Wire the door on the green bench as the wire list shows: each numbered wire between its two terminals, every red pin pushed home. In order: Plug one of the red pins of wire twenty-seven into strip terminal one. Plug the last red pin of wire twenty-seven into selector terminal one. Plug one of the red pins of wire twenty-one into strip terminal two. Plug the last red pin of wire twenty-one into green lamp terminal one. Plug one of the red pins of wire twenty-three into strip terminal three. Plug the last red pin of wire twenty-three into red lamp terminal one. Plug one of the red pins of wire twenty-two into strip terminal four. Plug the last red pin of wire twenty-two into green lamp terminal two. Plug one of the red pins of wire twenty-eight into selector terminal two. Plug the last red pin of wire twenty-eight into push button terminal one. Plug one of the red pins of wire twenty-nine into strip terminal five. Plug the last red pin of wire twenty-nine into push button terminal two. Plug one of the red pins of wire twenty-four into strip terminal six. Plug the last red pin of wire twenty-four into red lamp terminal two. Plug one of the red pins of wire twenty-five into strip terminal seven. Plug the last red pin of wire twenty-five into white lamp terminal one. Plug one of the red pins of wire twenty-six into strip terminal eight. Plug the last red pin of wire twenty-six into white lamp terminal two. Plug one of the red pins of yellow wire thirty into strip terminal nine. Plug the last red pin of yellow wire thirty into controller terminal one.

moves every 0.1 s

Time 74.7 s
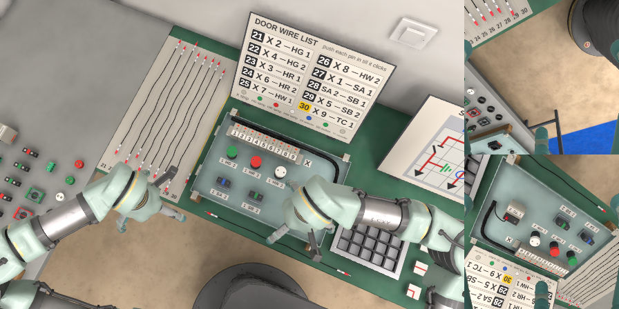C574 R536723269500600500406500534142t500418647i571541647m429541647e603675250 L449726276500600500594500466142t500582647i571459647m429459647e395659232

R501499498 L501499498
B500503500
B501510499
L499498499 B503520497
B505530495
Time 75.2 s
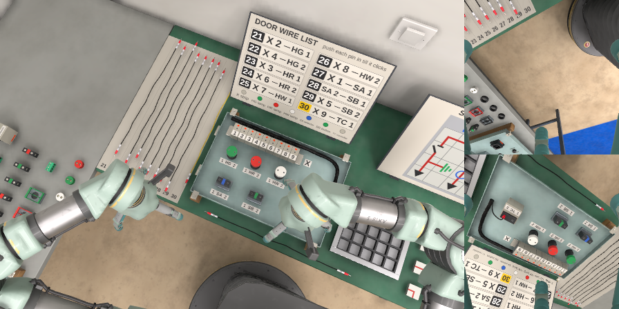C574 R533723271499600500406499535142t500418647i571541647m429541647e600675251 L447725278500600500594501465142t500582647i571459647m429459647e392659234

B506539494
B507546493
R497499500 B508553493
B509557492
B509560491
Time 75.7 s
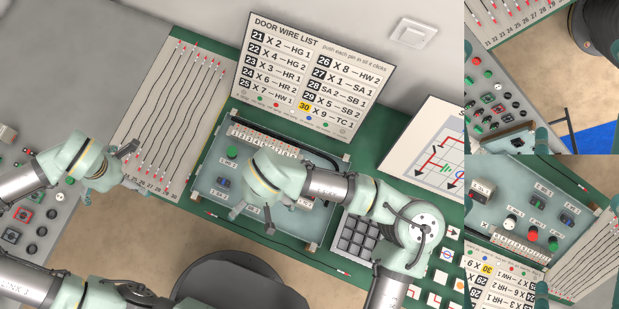C574 R512723284500600500407500537142t500418647i571541647m429541647e580675261 L425725293500600500593500463142t500582647i571459647m429459647e372659249

B509560491
B509560492
B508557492
B507552492
B507546493
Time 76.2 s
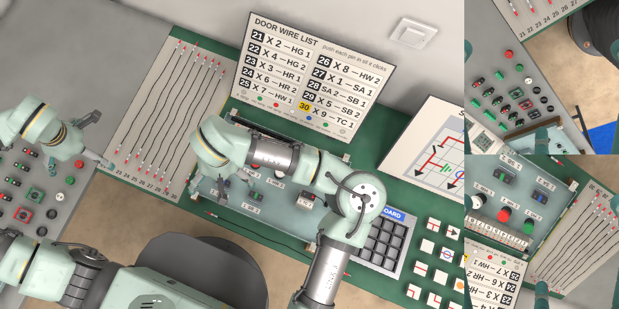C574 R489723298500600499408500540142t500418647i571541647m429541647e557675273 L403726310500600500592500460142t500582647i571459647m429459647e349659267

B506538495
B504530496
B502519497
B501510498
hold
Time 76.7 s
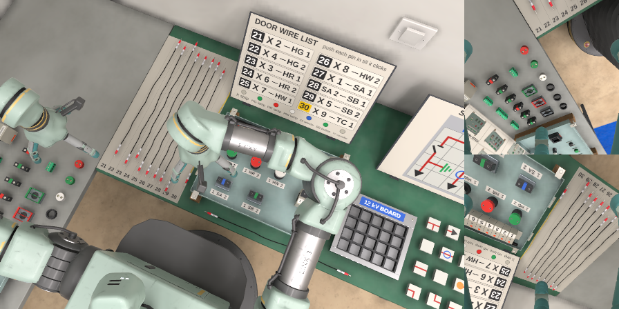C574 R481723304500600499409500541142t500418647i571541647m429541647e547675279 L394726317500600500591500459142t500582647i571459647m429459647e338658276

L503498497
hold
hold
hold
hold
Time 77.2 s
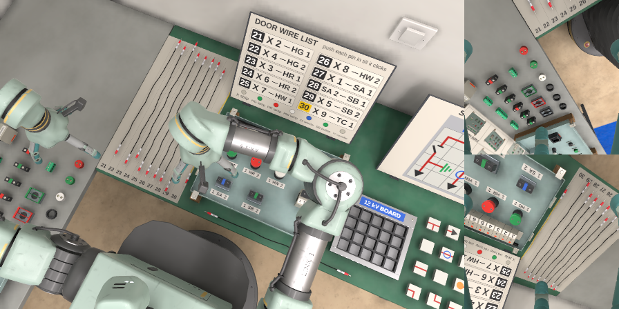C574 R481723304500600500409500541142t500418647i571541647m429541647e546675279 L395726317500600500591500459142t500582647i571459647m429459647e338659276

hold
hold
hold
hold
hold
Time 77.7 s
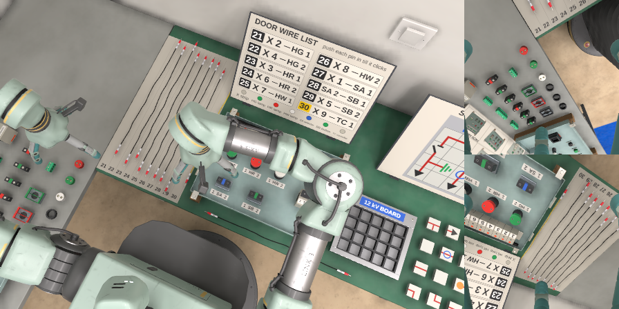C574 R481723304500600500409500541142t500418647i571541647m429541647e546675279 L395726317500600500591500459142t500582647i571459647m429459647e338659276

hold
hold
hold
hold
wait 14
R508502500500492500500t500502500i498499500m502499500 Lt500497500i498501500m502501500
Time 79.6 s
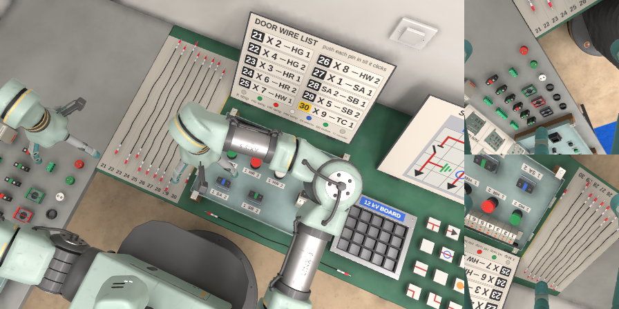C574 R481723304500600500409500541142t500418647i571541647m429541647e546675279 L395726317500600500591500459142t500582647i571459647m429459647e338659276

R516505501500484500500t500511500i491495500m509495500 Lt500489500i490506500m510506500
R522508502500478500500t500512500i490494500m510494500 Lt500488500i490506500m510506500
R523508502500478500500t500510499i491495499m509495499 Lt500490500i491506500m509505500
R522509503500478500500t500507499i491495499m509495499 Lt500493500i491505500m509505500
R522508503500477500500t500505500i490494500m510494500 Lt500495500i490505500m510506500
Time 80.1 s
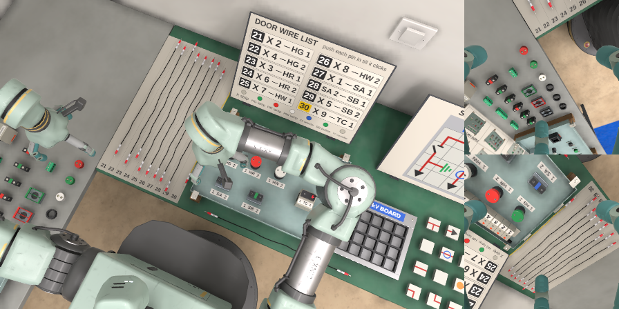C574 R489726305500600499401500513117t500433646i557533647m443533647e553676276 L395726317500600500591500459118t500567647i558467647m442467647e338659276

R522508503500477500500t500505500i489494500m511494500 Lt500495500i490505500m509505500
R522508502501477500500t500506500i489494500m511494500 Lt500494500i491506500m509505500
R522509502501478500500t500508500i490494500m510494500 Lt500493500i491506500m510506500
R522509502500477500500t500508500i490494499m510494499 Lt500492500i490506500m510506500
R522508503500477500500t500509500i490494495m510494495 Lt500492500i490506497m510506497
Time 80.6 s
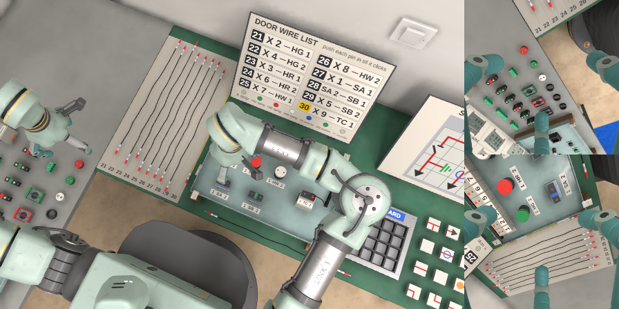C574 R499731307500600500402500478086t500443646i542524646m458524646e560677272 L395726317500600500591500459088t500557647i543475647m457475647e338659276

R522508503500477500500t500509500i490494491m510494491 Lt500492499i490506492m510506492
R522508503500478500500t500509500i488493488m512493488 Lt500492500i490506489m510506489
R522509502500478500500t500512495i495497493m505497493 Lt500490498i490506489m510506489
R522508502500478500500t500512491i497498495m503498495 Lt500488493i490505493m510506493
R522508503501477500500t500512489i498499498m502499498 Lt500488490i491505497m509505497
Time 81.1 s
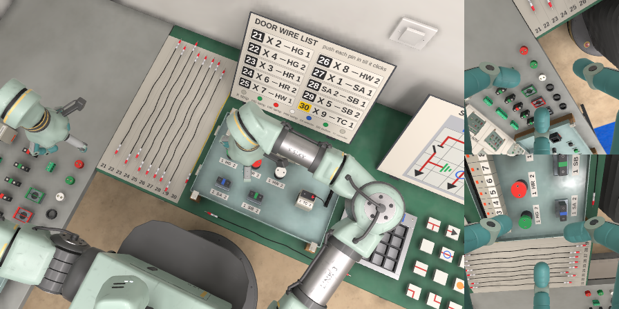C574 R508735309500600499416500446053t500461642i528516634m472516634e566677268 L395726317500600500591500459052t500542644i526485634m474485634e338659276

R522508503501477500500t500511493i497498498m503498498 Lt500488489i491505499m509505499
R522509503500477500500t500511499i489493494m511493494 Lt500490493i495503500m505503500
R522509502500477500500t500498501i499500500m501500500 Lt500492496i495503500m505503500
R522508503500477500500t500498497 Lt500494499i496502500m504502500
R522508503501477500500t500499497i503502502m497502502 Lt500495500
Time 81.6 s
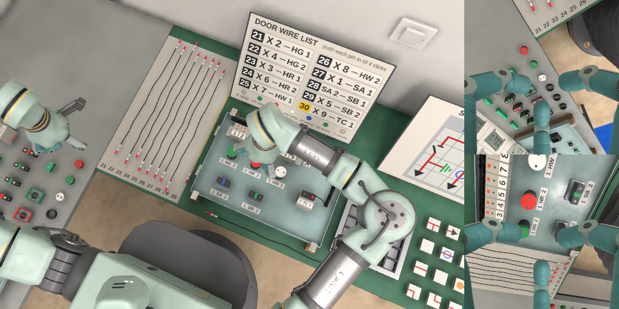C574 R518739311500600500440500420041t500469635i523514632m477514632e571678264 L395726317500600500591500459028t500526633i517490633m483490633e338659276

R522508503500478500500t500501497i503501501m497501501 Lt500496500
R522509502500478500500 Lt500493500
R522508502500478500500i501501500
R522508502500477500500 Lt500498498i497502498m503502498
R522508503501477500500 Lt500495496i490506494m510506494
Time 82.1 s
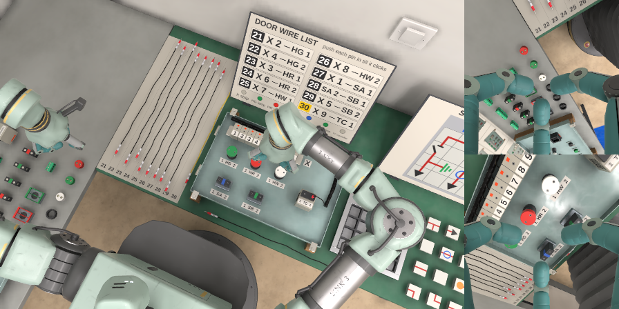C574 R528744313500600500471500404044t500470632i526515633m474515633e575679261 L395726317500600500591500459019t500518633i515491633m485491633e338659276

R522509503500477500500 Lt500498499i496502498m504502498
R522509503501477500500 Lt500494498i494504496m506504496
R521508502500478500500 Lt500501502i506497503m494497503
R520507502500479500500
R514505501500486500500
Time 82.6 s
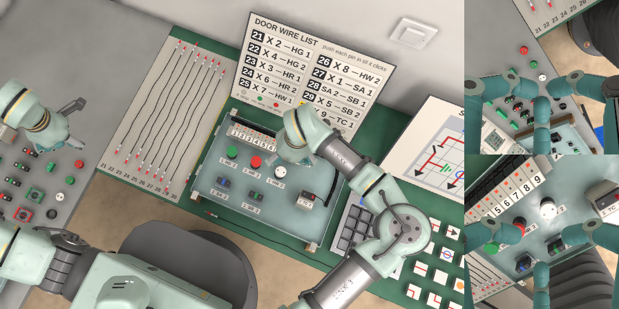C574 R537748314500600500505500400044t500470632i526515632m474515633e578680258 L395726317500600500591500459013t500516632i512493631m488493631e338659276

hold
Li501499501
hold
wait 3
R501497498 L501497497
hold
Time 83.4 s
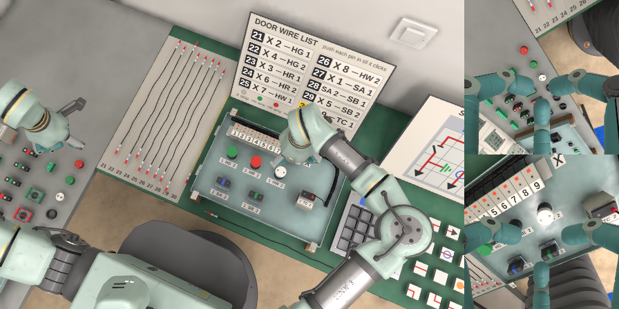C574 R539749315500600500511500401044t500470632i526515632m474515633e579681257 L395726317500600500591500459018t500517632i515491633m485492632e338659276

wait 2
R500499498
L500499498
L499501498500498500500
L497504498500496499500
L495507498500494498500
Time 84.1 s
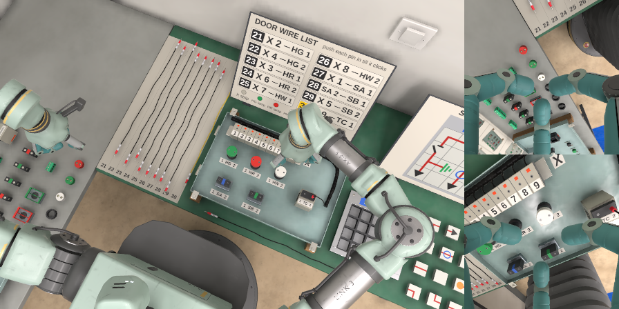C574 R539748315500600500511500401044t500470632i526515632m474515633e579680257 L395726316500600500592500461018t500517632i515491633m485492632e337660276

L494511497499492497500
L493515497499490497500e490521500
L493520497498489497500e489526502
L495524497497487496500e489531503
L498527496497487496500e490535505
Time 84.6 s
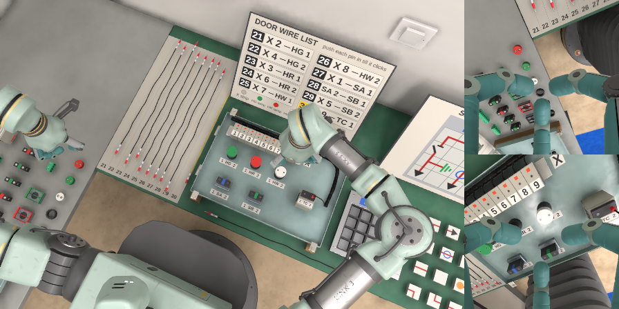C574 R539748315500600500511500401044t500470632i526515632m474515633e579680257 L392734316506600498597494475018t500517632i515491633m485492632e332669275

L502530496497486496500e491539507
L506532495496486496500e493542510
L511535496495487496500e496546515
L516536496495488496500e499548518
L522535496495490497500e503546522
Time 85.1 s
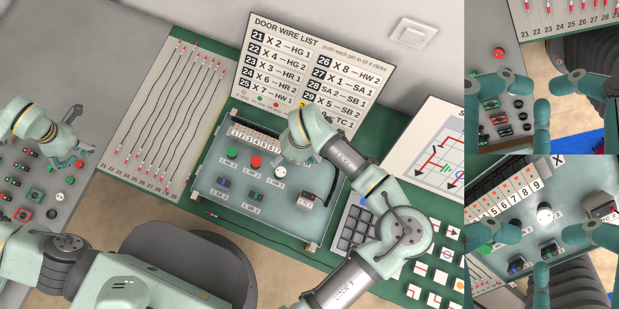C574 R539748315500600500511500401044t500470632i526515632m474515633e579680257 L395749315513599493599486496018t500517632i515491633m485492632e329687279

L527534495496491498500e509543526
L531532495496492499500e513542529
L533529495497493500500e517540532
L535525496497495501500e522532535
L535522497499497502500e526525536
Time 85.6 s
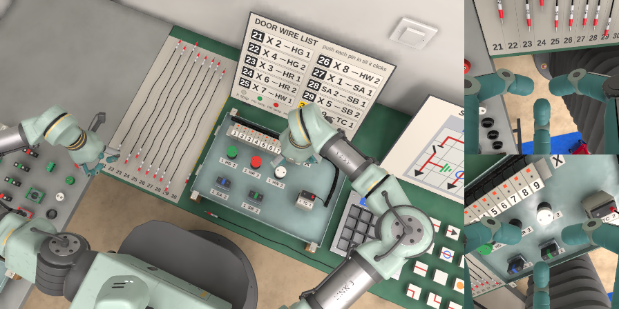C574 R539748315500600500511500401044t500470632i526515632m474515633e579680257 L409763313516598489598485510018t500517632i515491633m485492632e335705291

L534519497500498504500e528518537
L532516497501498505500e530514536
L530513497502499505500e530509534
L526510498504499505500e530503531
L522508499505500505500e529499528
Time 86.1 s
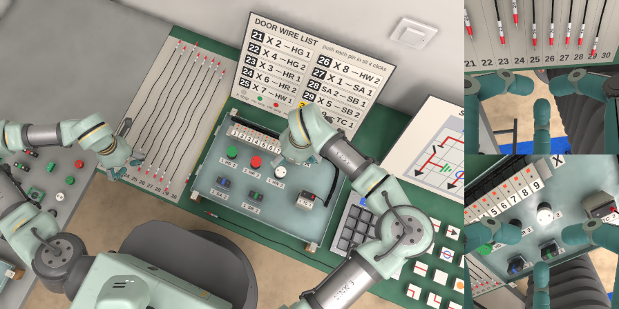C574 R539748315500600500511500401044t500470632i526515632m474515633e579680257 L422771313510599490599491512018t500517632i515491633m485492632e348710306

L519505500505500505500e526496525
L516503501505500505500e526494523
L512502501504500505500e522494519
L509501501504500504500e519494515
L507500501504500503500e516493512
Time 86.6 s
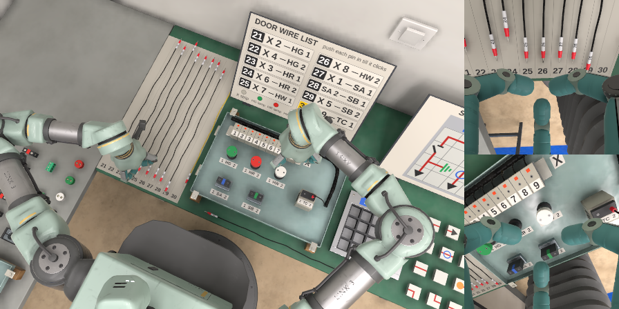C574 R539748315500600500511500401044t500470632i526515632m474515633e579680257 L429773314502600497599498511018t500517632i515491633m485492632e358708315

L505500500503500502500
hold
hold
hold
L501498501
